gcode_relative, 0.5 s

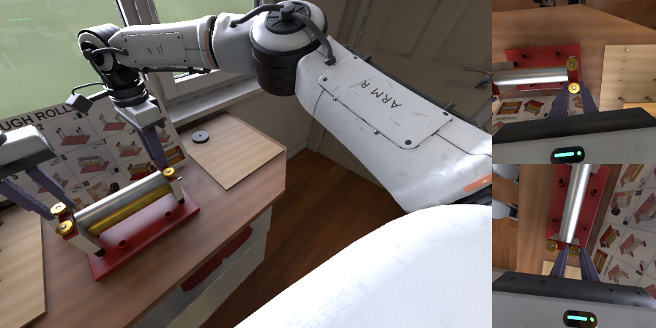R 572 -19 1017, 0 0 -100, 95 31 0, 27. L 524 196 1017, 0 0 -100, -29 96 0, 26. Head -30 45. Camera 140 -41 1362, 61 -35 -71, -50 -87 0

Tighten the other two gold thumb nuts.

T1 G91 G1 X-0.2 Y-0.3 Z-0.2 A0.0 B0.0 C-41.1 S0.0
T2 G91 G1 X0.1 Y-0.1 Z-0.3 A-0.1 B-0.1 C-41.3 S0.0
